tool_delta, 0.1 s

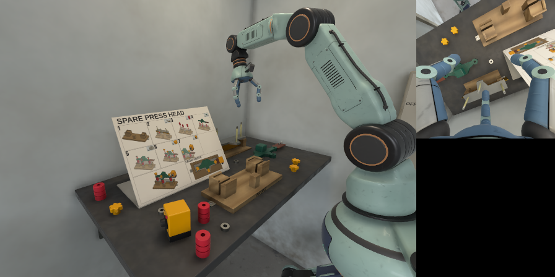R 162 98 900, 14 95 -29, -97 19 15, 101, tips 0 -59 146, 50 29 147, -51 29 147. Base. Camera 391, 0 29 96, 100 -1 0

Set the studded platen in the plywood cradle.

R474507512487500537501t500500500i500500500m500500500
